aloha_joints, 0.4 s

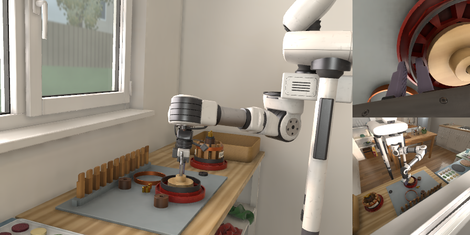R joints -50 99 101 128 92 76 83, 618 -75 61, 4 1 -100, -34 94 0, 16. Torso joints 665. Base. Camera 147 1206 494, 36 -92 -14, -93 -37 5
[-0.880, 1.722, 1.769, 2.233, 1.614, 1.326, 1.444, 0.15, 0.665, 0.000, 0.000, 0.000]

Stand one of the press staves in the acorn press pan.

[-0.893, 1.748, 1.722, 2.238, 1.568, 1.343, 1.444, 0.15, 0.665, 0.000, 0.000, 0.000]
